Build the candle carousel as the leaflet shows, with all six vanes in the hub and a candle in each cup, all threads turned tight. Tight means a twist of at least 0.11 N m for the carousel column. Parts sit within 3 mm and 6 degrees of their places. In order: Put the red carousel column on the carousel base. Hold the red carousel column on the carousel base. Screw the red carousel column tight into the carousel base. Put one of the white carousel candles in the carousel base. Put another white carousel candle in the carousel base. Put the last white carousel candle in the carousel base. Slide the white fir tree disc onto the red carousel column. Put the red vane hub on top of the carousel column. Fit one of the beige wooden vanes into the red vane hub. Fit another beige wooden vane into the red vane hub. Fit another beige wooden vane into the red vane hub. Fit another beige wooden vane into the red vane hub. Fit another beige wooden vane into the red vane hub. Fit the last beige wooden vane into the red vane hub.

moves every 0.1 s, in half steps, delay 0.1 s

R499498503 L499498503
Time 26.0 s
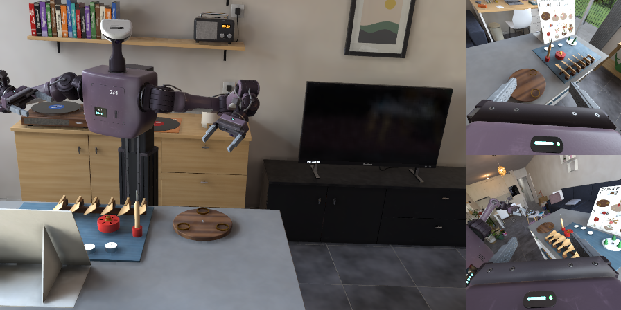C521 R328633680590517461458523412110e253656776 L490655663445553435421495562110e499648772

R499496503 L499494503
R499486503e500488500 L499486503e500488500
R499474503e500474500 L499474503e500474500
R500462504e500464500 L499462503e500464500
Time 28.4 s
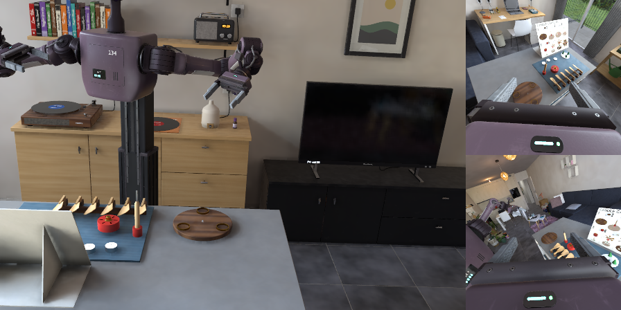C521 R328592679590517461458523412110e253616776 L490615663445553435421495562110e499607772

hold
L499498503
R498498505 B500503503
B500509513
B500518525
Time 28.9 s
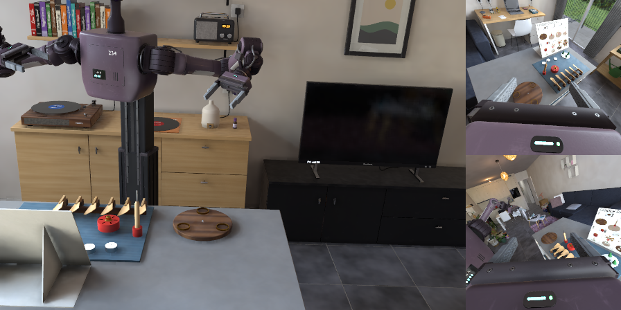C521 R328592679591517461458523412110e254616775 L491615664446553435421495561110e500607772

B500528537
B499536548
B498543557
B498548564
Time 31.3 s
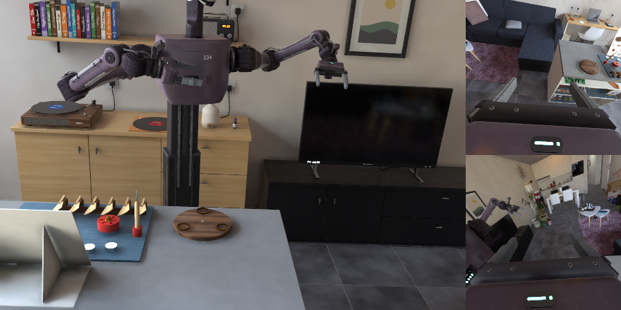C521 R474592665595517527523523405110e355616692 L610615755499553415400495498110e547607844

hold
hold
R500502500
R505506496499502503500
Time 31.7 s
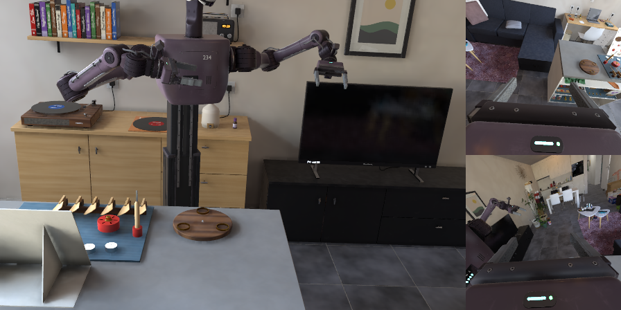C521 R473592664595517527523523405110e355616692 L609615755499553415400495498110e547607844

R506512490500504504500
R510520484502506508500e505490491
R514528478501510511500e506486488
R515534471497512512500e510488484
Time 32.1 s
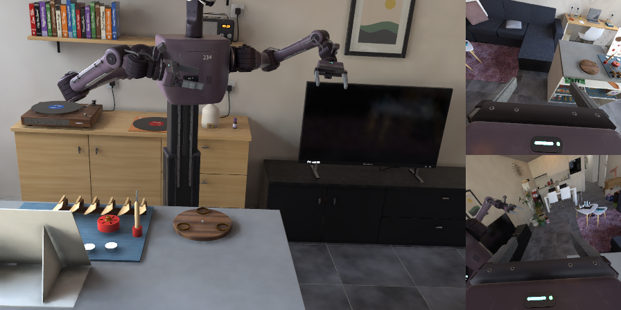C521 R475595662595521525520524405110e356615690 L609615755499553415400495498110e547607844

R516542468496512515500e512488483
R516548464496514520500e513480480
R513556458495516522500e513478480
R506562453494518525500e513474480
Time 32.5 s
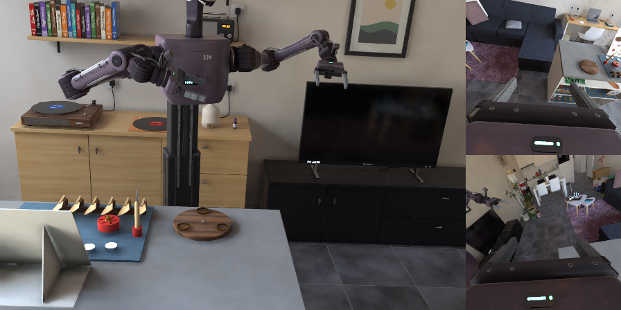C521 R480605654593532515508523403110e358611687 L609615755499553415400495498110e547607844

R499566447492518529500e512470483
R491570444489520532500e515466480
R480570441487522533500e512464483
R469568435486522536500e515466484
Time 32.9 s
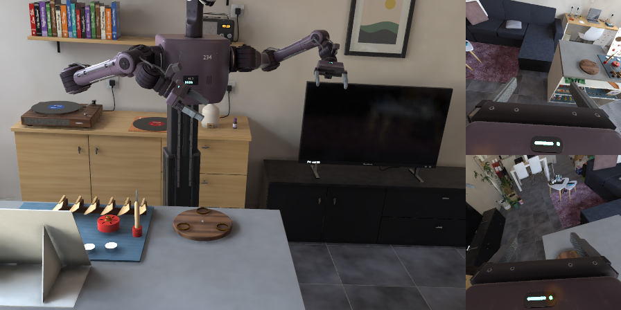C521 R480620642585552500490517402110e361605682 L609615755499553415400495498110e547607845

R456564432482522537500e515464484
R445560431481522538500e510460489
R431552431481522538500e508458494
R422542431481522538500e506460495
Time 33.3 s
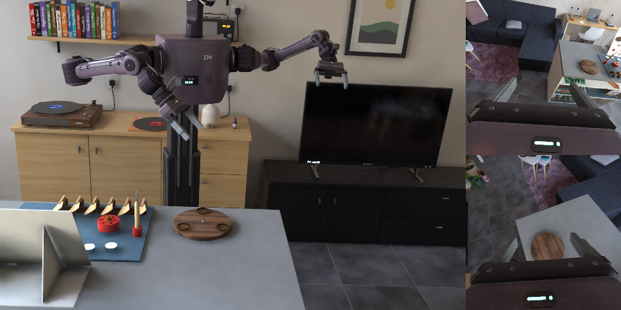C521 R472635627566572479471499404110e363597680 L609615755499553415400495498110e547607845

R416532432482520536500e509462496
R412522438482520536500e504462500
R413512444483518533500e508466498
R416504450483516530500e504466503
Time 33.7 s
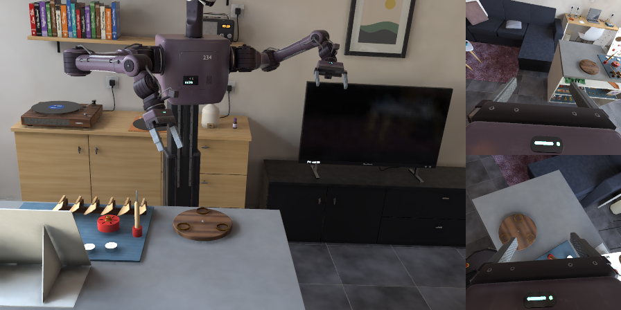C521 R454643612539583460460476412110e364588679 L609615755499553415400495498110e547607845

R422498458484516528500e504472503
R430494465486514522500e502476504
R443494474491510518500e504482500
R456494481493508512500e503486501
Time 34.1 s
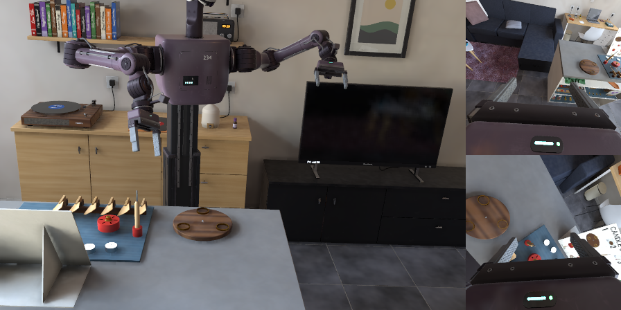C521 R437643601516583447457457420110e365582680 L609615755499553415400495498110e547607845

R471496490495506509500
R485496496
hold
hold
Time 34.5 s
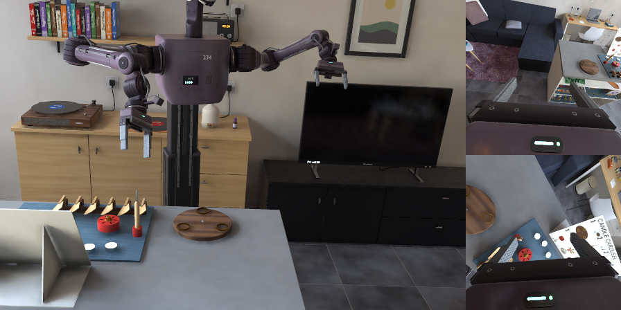C521 R430642598508582443457452424110e365580681 L609615755499553415400495498110e547607845

hold
hold
hold
R497498504
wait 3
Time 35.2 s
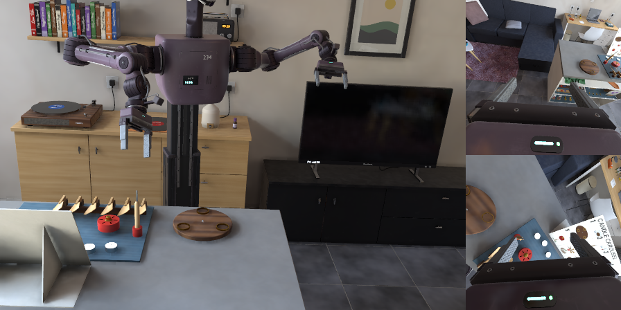C521 R430642599508582443457452424110e365580681 L609615755499553415400495498110e547607845

R497518504506508495460
R496540506514518491460
R496556506521526488460
R496566506524530486460
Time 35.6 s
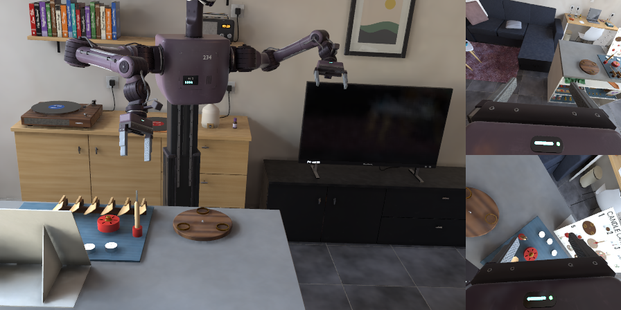C521 R430648599507586449448459425096e366581679 L609615755499553415400495498110e547607845

R496570506527532487460
R497568508528532489470
R497554508523528493500
R496540506518520496500
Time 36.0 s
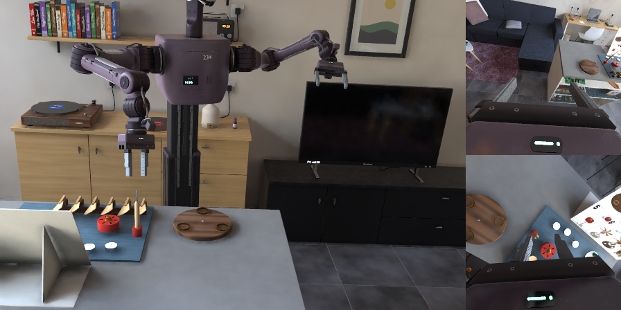C521 R430663600505594466428480434044e373585674 L609615755499553415400495498110e547607845

R498520505510512497500
R497504504502504499500
hold
hold
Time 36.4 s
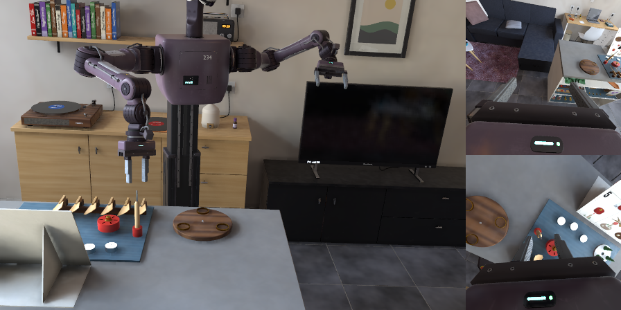C521 R430667601504596472422485439044e376587672 L609615755499553415400495498110e547607845

R496500502
hold
hold
R496500500
hold
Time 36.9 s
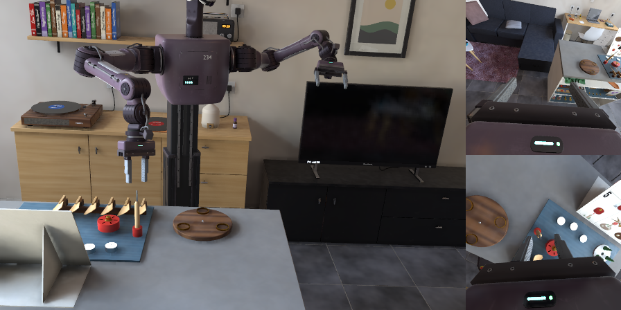C521 R430667601504596472423485438044e376587672 L609615755499553415400495498110e547607845

hold
hold
R498524505514498502500
R497548508529496504500
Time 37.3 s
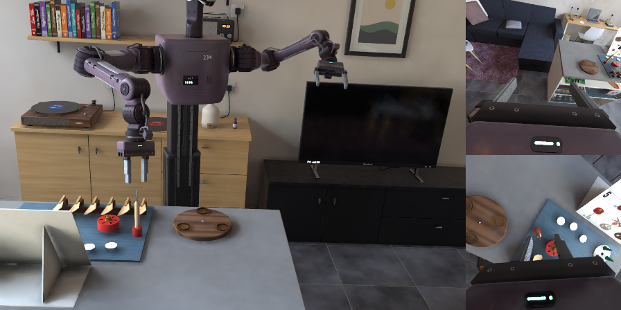C521 R430668601504596473423485438044e376587672 L609615755499553415400495498110e547607845

R499560507533498504500
R499562507531500505500
R499562507521500503500
R499558507512498501500
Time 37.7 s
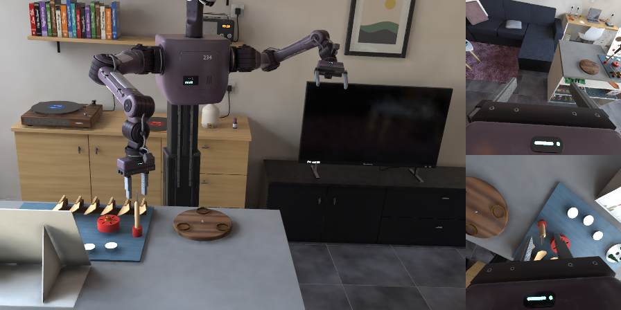C521 R430682602500600497424498435044e391592666 L610615755499553415400495498110e547607845

R496554506
R495548504500500500500
R495530503
hold
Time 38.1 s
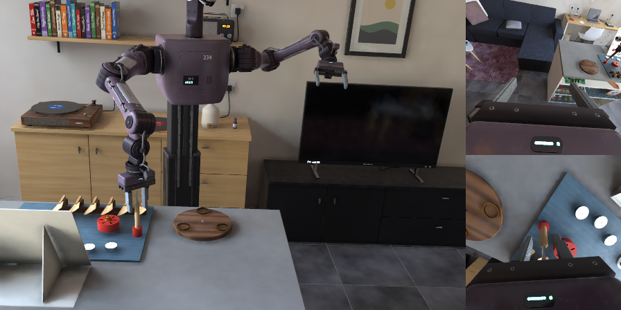C521 R430693603500600500424500435044e398598665 L609615755499553415400495498110e547607845

hold
hold
hold
hold
R497498504
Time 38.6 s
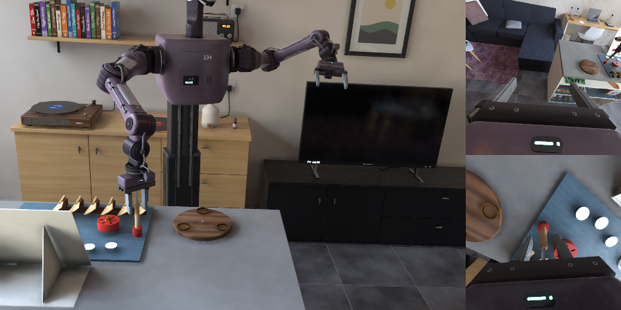C521 R430694602500600500424500435044e398599665 L609615755499553415400495498110e547607845

R499496503
hold
hold
hold
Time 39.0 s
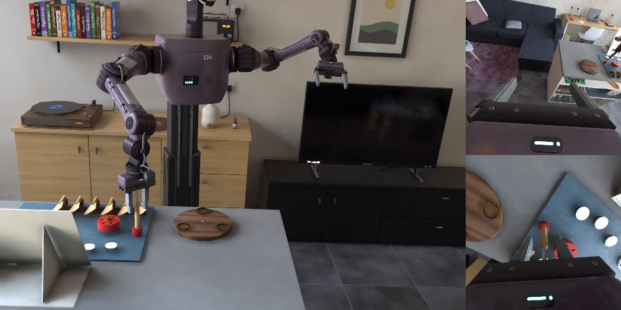C521 R430693603500600500424500435044e398599665 L609615755499553415400495498110e547607845

R496500502500500500460
R496500502500500500460
R497500504500500500460
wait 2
R496498502500500500466
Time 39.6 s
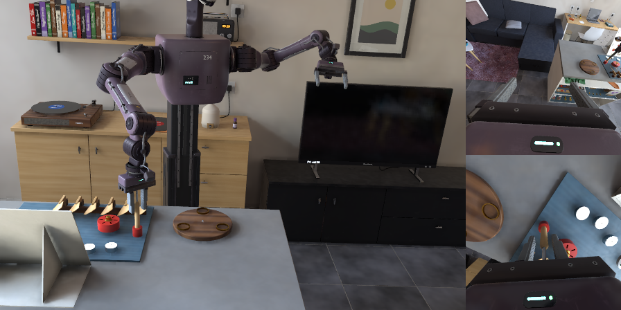C521 R430693603500600500424500435026e398599665 L609615755499553415400495498110e547607845

hold
hold
R498486501
R497464504
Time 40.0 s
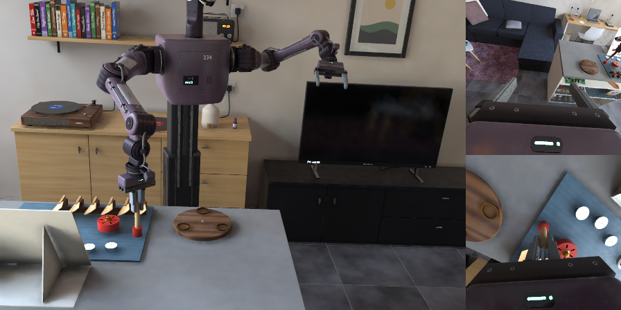C521 R430693603500600500424500435015e398599665 L609615755499553415400495498110e547607845

R508452507497492499500e489468501
R527456514495478498500
R548470521488462499500
R566484526479450499500
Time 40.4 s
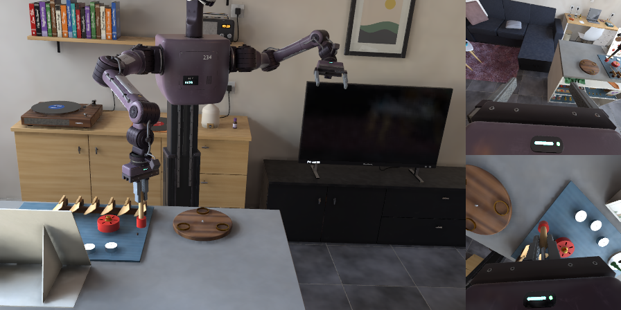C521 R434684604501600497433498426015e395593665 L609615755499553415400495498110e547607845

R577492530474442497500
R580494532474440497500
R578496533480440501500
R577498536492440506500
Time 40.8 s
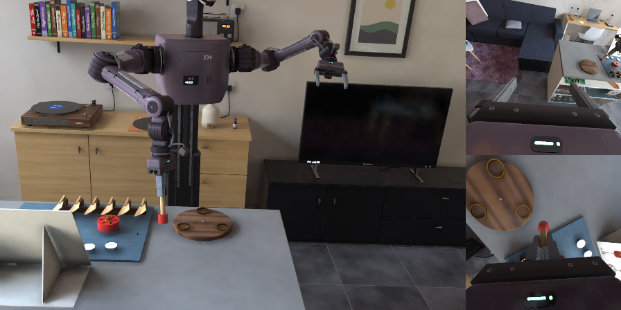C521 R452683611507598480471483406015e391590666 L609615755499553415400495498110e547607845

R579500540505438511500
R577502540516438515500
R574506542519440515500
R569510542520442515500
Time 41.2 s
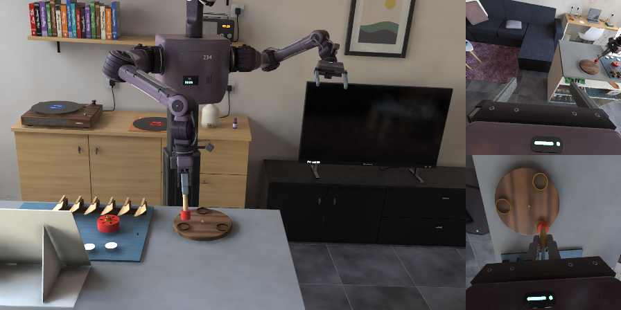C521 R470683619506599489519488403015e404588664 L609615755499553415400495498110e547607845

R559510538517448512500
R545508529510460506500
R527506518504474503500
R508502507
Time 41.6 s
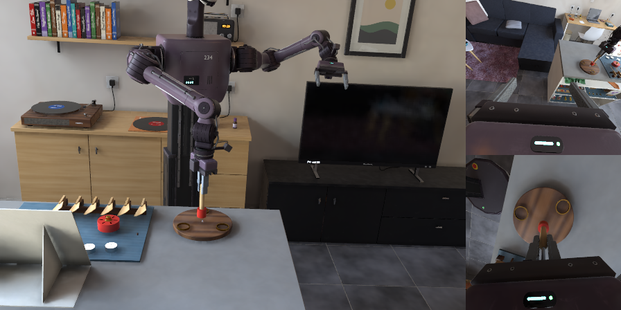C521 R482686626500600500553500415015e423588665 L610615755499553415400495498110e547607845

hold
hold
hold
R499500503
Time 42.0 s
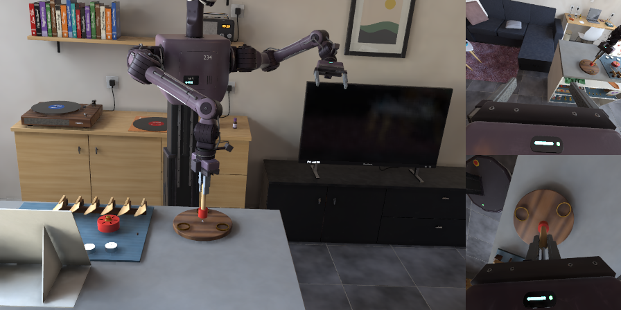C521 R483686627500600500555500416015e425589666 L609615755499553415400495498110e547607845

R499506503
R496510502
R496510500
R496508500
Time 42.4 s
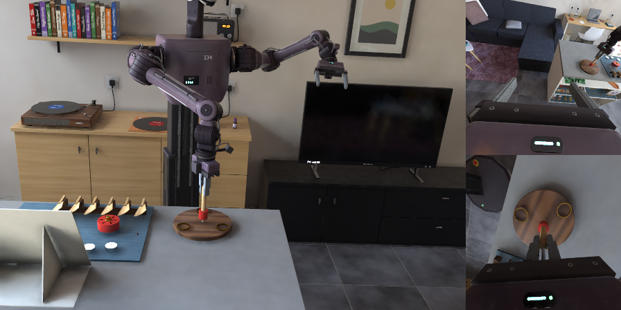C521 R483688627500600500554500416015e426589666 L610615755499553415400495498110e547607845

R496510502
R497510504
R499510503
R498506501
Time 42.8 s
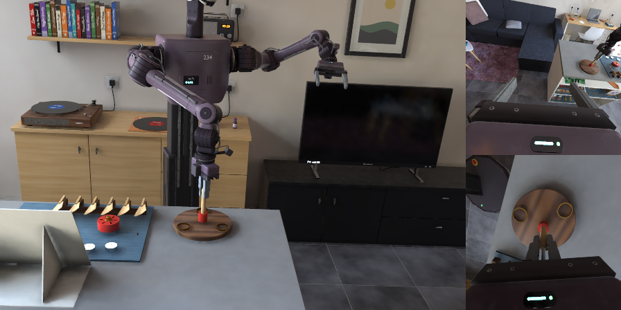C521 R483690627500600500554500416015e426591666 L609615755499553415400495498110e547607845

R496502502
hold
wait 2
R497502504500504500500
R497502504500526500500
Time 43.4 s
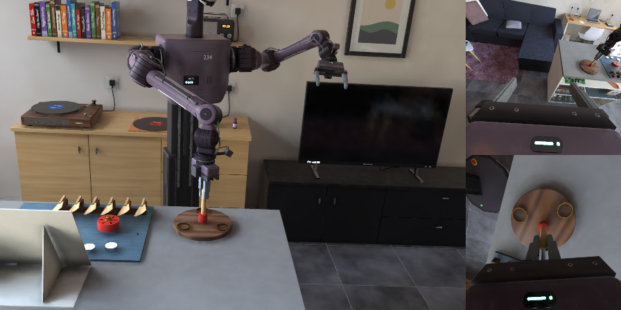C521 R483690626500600500554500416015e426591666 L609615755499553415400495498110e547607845

R497502504500552500500
R497502504500576500500
R497502504499594498500
R497502504499602498500
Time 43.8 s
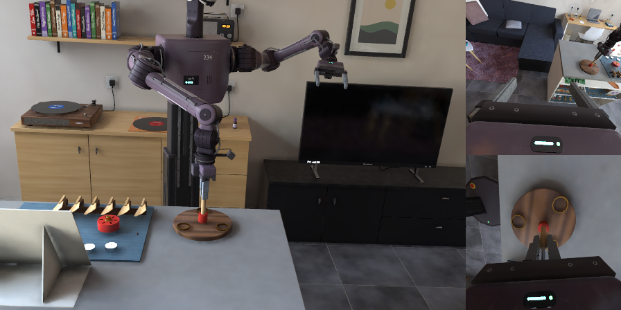C521 R483690626500600500521500402015e426594665 L609615755499553415400495498110e547607845

R497502504500602500500e506512499
R497502504500602500500
R497502504500604500500e507504501
R497502504500604500500e507502501
